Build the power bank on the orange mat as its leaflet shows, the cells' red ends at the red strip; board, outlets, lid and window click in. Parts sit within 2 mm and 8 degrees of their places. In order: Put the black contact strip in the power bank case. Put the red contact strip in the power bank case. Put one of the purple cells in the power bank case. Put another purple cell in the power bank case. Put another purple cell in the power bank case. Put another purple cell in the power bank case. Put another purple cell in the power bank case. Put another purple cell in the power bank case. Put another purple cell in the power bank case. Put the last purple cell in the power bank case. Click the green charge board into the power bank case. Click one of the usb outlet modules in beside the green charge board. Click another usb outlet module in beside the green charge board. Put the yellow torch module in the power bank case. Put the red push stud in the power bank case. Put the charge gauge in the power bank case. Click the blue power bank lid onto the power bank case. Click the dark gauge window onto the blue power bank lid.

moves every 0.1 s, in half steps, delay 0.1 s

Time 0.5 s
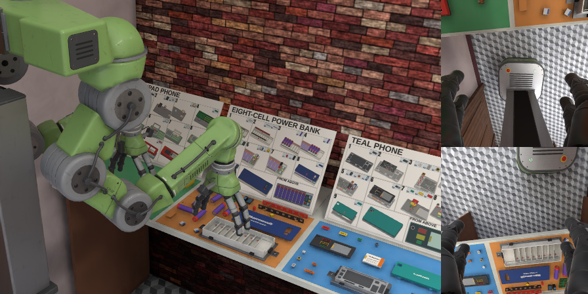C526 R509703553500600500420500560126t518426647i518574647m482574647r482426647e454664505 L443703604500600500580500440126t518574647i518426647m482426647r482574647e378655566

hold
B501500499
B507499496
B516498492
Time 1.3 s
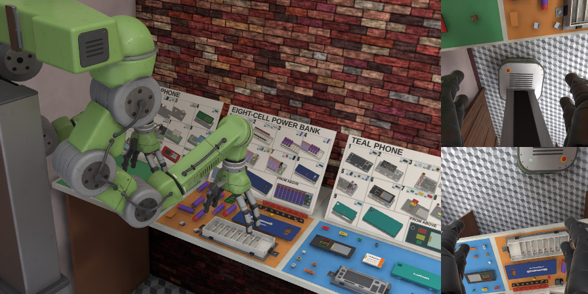C526 R520703558500600500424500565126t518426647i518574647m482574647r482426647e463664513 L457703612500600500576500435126t518574647i518426647m482426647r482574647e391655578

B555493470
B558493469
B558494469
B556494470
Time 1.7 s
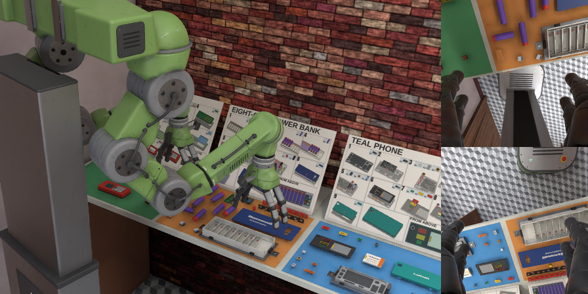C526 R538703564500600500429500570126t518426647i518574647m482574647r482426647e475664521 L479703623500600500571500430126t518574647i518426647m482426647r482574647e407655591

B553494472
B547494475
B540496479
B530497483
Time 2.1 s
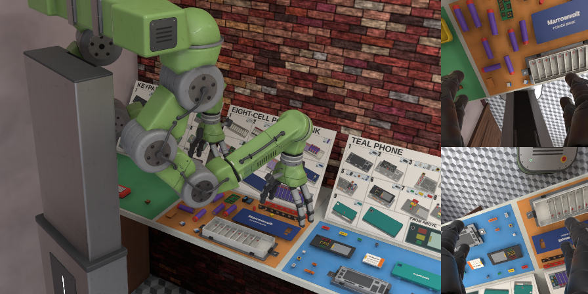C526 R557703568500600500434500576126t518426647i518574647m482574647r482426647e490664531 L502703632500600500566500424126t518574647i518426647m482426647r482574647e428655606

B520498489
B510499495
hold
hold
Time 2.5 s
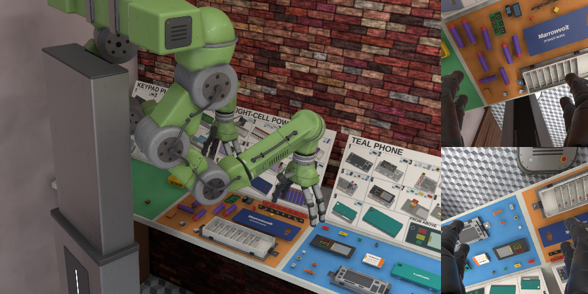C526 R563703569500600500437500577126t518426647i518574647m482574647r482426647e497663535 L510703634500600500563500423126t518574647i518426647m482426647r482574647e437655612

hold
hold
hold
hold
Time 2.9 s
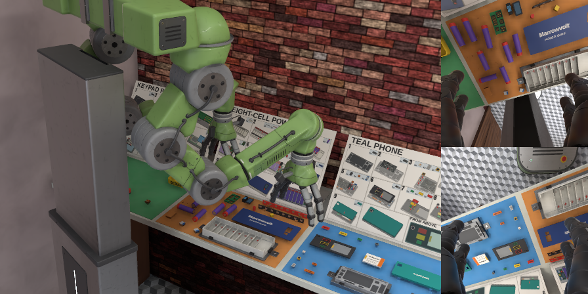C526 R562703569500600500436500577126t518426647i518574647m482574647r482426647e497664535 L510703634500600500563500423126t518574647i518426647m482426647r482574647e438655612

hold
hold
hold
hold
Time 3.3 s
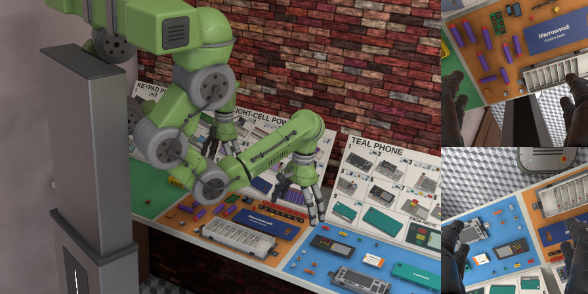C526 R562703569500600500436500577126t518426647i518574647m482574647r482426647e497664535 L510703634500600500563500423126t518574647i518426647m482426647r482574647e438655612

hold
hold
hold
hold
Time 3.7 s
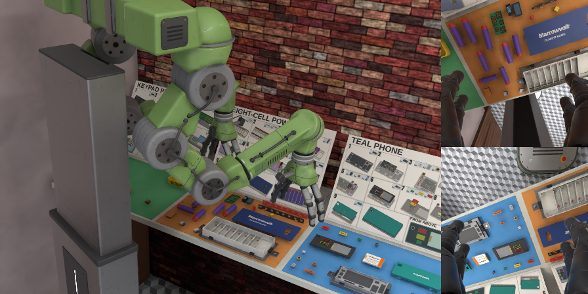C526 R562703569500600500436500577126t518426647i518574647m482574647r482426647e497664535 L510703634500600500563500423126t518574647i518426647m482426647r482574647e438655612

hold
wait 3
R498502499 L498502499
R498510499e500510500 L498510499e500510500
R498522499e500524500 L498522499e500524500
